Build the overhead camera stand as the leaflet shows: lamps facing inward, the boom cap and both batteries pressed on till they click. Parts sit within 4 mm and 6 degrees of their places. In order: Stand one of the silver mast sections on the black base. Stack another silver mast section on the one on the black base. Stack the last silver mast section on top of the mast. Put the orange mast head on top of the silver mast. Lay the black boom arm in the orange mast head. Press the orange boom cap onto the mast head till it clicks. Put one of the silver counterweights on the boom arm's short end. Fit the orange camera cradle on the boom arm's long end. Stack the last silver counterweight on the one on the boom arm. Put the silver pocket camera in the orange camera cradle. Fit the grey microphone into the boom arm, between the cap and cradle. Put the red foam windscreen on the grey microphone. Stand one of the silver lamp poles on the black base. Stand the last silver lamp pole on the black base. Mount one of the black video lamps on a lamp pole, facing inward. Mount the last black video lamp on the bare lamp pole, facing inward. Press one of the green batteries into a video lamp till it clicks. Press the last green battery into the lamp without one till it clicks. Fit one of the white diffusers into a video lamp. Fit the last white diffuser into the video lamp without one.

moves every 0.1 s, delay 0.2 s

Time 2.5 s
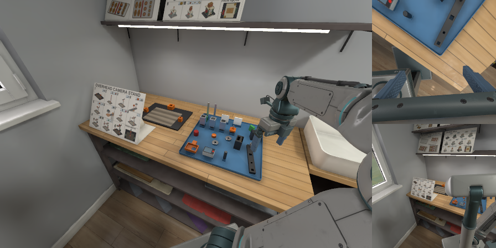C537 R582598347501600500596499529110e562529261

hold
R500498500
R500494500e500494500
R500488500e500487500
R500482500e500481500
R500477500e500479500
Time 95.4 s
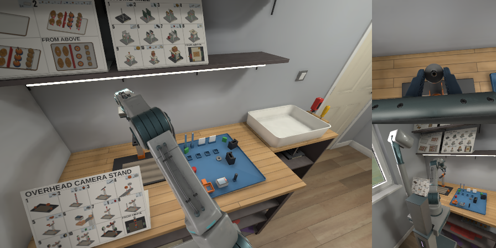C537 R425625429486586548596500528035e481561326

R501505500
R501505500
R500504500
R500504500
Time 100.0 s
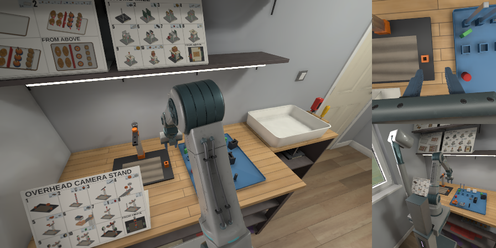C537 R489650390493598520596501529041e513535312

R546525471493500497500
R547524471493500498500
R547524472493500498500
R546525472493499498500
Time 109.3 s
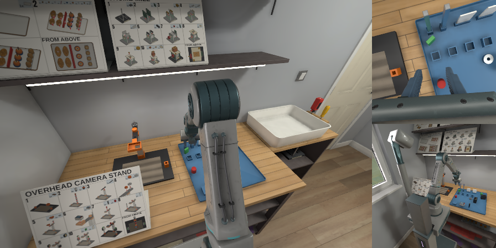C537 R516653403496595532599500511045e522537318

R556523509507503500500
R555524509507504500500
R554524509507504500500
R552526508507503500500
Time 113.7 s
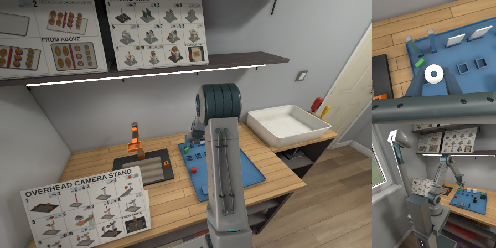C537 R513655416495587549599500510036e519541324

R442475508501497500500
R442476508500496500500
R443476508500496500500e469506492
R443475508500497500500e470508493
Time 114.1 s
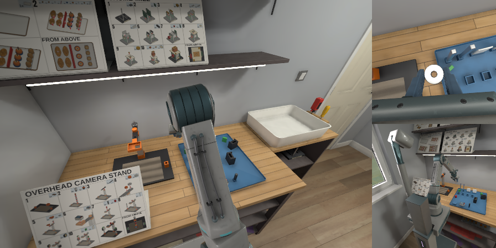C537 R487644420492587549599500515036e504542319

R442475508500497501500e472509495
R442475508501497501500e474511498
R443476508501497500500
R443476508500497500500
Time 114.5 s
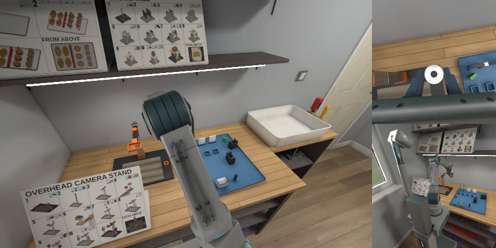C537 R461633423490587549598500520036e491546317

R443475509500497500500
R445476508501497500500
R449480507501497500500
R463494505500497501500
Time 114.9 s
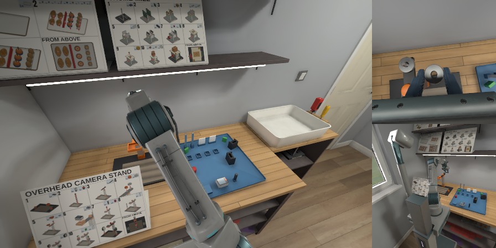C537 R436623427488587548597500524036e481555320

R479507503
R492508502
R498502500501500500500
hold
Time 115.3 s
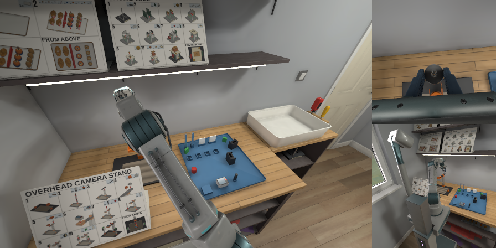C537 R425623428486587548596500527036e477562323

R501499500
hold
hold
R501499500
hold
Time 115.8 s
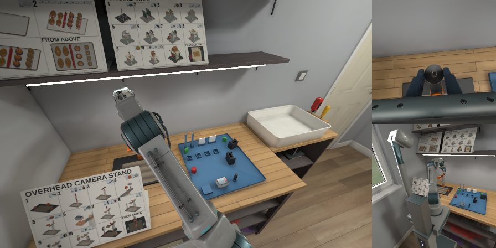C537 R425623428487586548596500527036e476562323

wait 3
R500501500
R500503500
R500503500
R500503500
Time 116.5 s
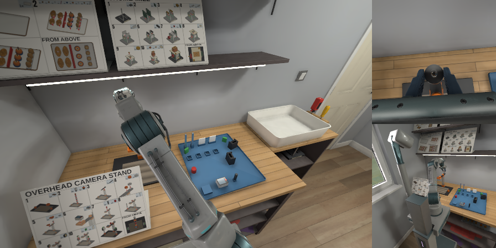C537 R425624428487587548596500527036e476562323

R500504500
R500505500
R500505500
R500505499
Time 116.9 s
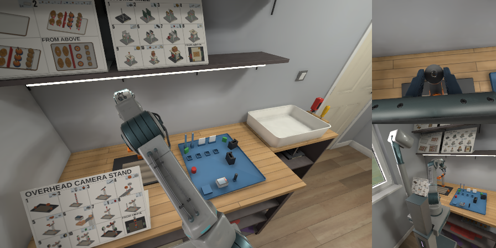C537 R425626428487587548596500527036e476562323

R501506499
R501505500
R500505500
R500505500
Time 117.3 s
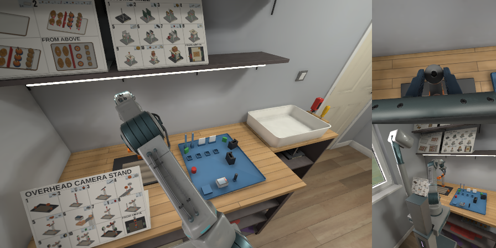C537 R425628428487586548596500527036e476562323

R500505500
R500505499
hold
hold
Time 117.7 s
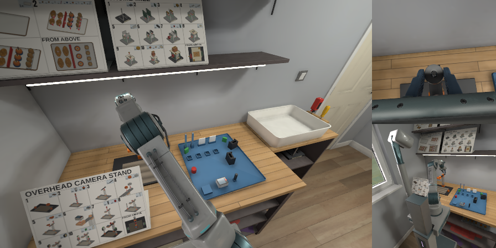C537 R425630429486586549596500527036e475563324

hold
R500500500500500500500
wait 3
R500500500500500500512
hold
hold
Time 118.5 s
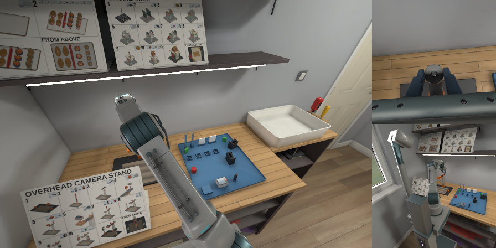C537 R425630428486586549596500527036e475563324

hold
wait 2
R502488499499500500500
R506477497499500500503
R520476490498500499500
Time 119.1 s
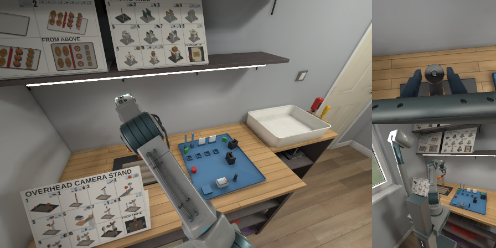C537 R425629428487587548596500527048e476562323

R535483482496500499500
R546498477495499499500
R552513474494499498503
R553521474493500498500
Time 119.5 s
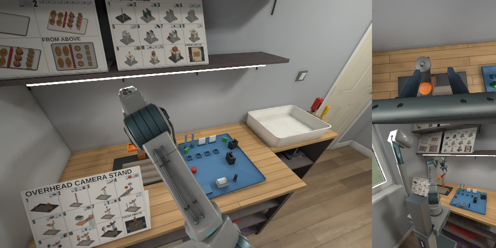C537 R439622422487589544596500527051e484551318

R552521474493500498500
R553521473494500498500
R553520473494499498504
R552520473493499498500
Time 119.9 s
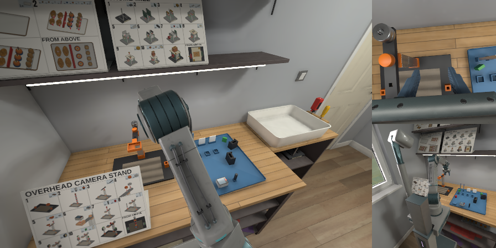C537 R462631410490593536596500528054e496541312

R553520474493500498500
R553521474494500498500
R552520473494500498504
R552520473494500498500
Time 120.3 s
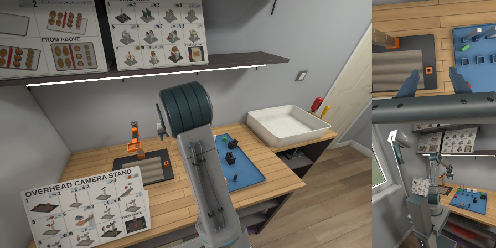C537 R485640399492596527596500528058e506535309

R553520474494500498500
R553520474493500498500
R552520474493500498504
R552520474494500498500
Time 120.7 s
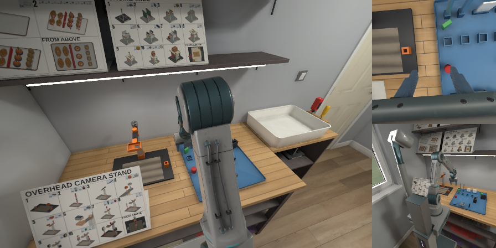C537 R508649387494598518596500528062e516533309

R553520474494499498500
R553520473494499498500
R552520474494500498504
R551520475494500497500
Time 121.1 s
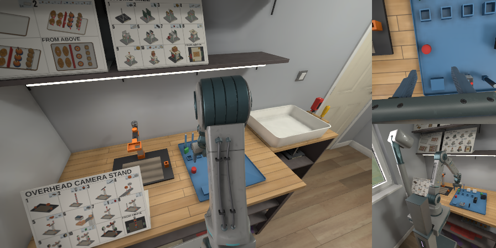C537 R531658375496600509596501529066e524533311

R549522476494500498500
R539529480495500498500
R528535487
R514534493499500499500
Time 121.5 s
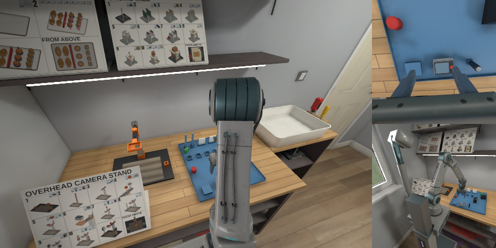C537 R552668365499600501596501529070e532536318

R505527497e505515521
R501514500
R499504500
hold
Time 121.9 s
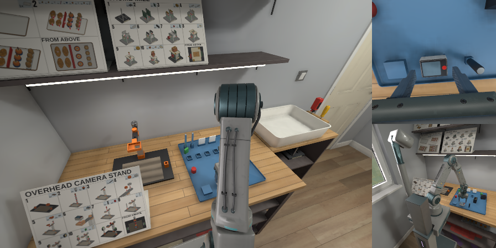C537 R556680363500600500596500529070e535542326

hold
R500507501
R501513502
R501515502
